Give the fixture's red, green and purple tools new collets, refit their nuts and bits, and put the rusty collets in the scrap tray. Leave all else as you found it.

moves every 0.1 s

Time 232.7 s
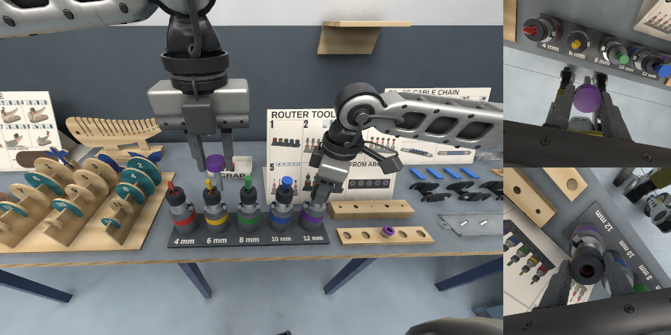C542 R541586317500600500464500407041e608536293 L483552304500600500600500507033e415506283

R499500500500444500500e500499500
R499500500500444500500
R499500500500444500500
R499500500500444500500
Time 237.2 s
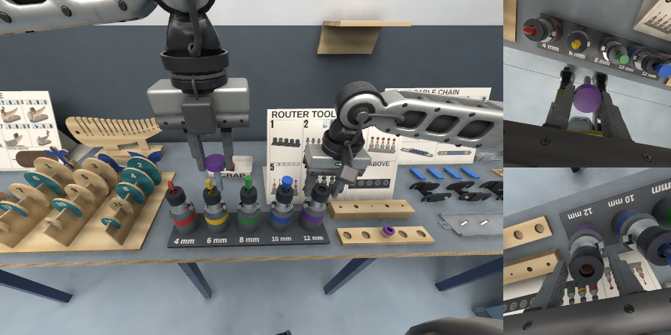C542 R541586317500600500400500504054e608535293 L483552304500600500600500507033e415506282

R500500500500557500500
R500500500500557500500
R500500500500556500500
R500500500500555501500e500498499
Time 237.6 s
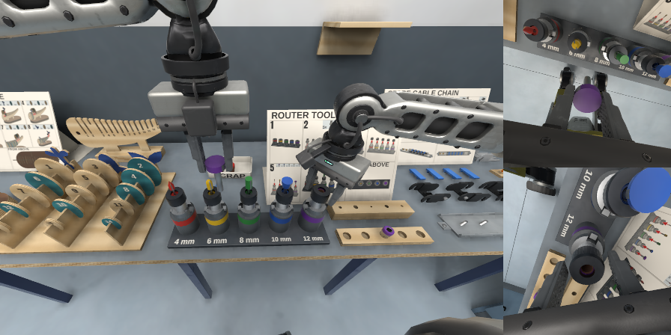C542 R541587317500600500444500583054e608535293 L483553304500600500600500507033e415506282

R500500500500551501500
R500500500500542500500
R500500500500525500500
hold
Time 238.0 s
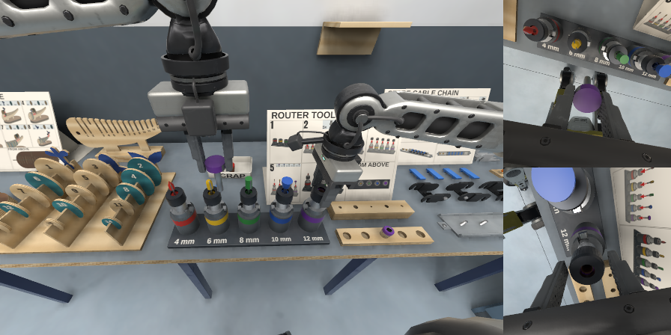C542 R541587317500600500500500600054e608535292 L483553304500600500600500507033e415506282

hold
R500500499500500500460
R500500500500500500460
R500500500500500500460
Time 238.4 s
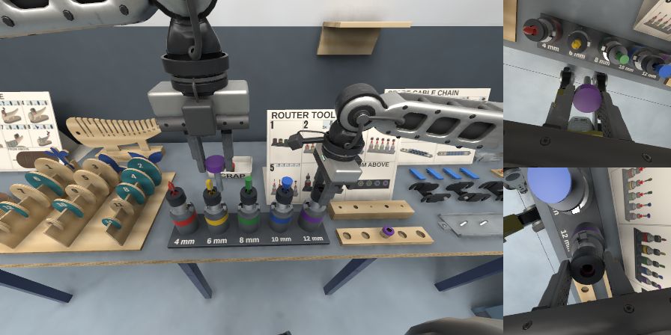C542 R541587317500600500501500600041e609535292 L483553304500600500600500507033e415506282

R500500500500499500490
R500500500500496500490
R500500500500477500490
R500500500500457500500
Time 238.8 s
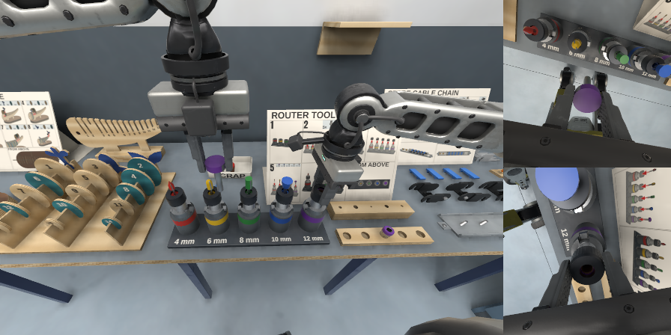C542 R541587317500600500495500600040e608535292 L483553304500600500600500507033e415506282

R500500500500446499500e500497500
R500500500500444499500
R500500500500444500500
R500500500500444500500
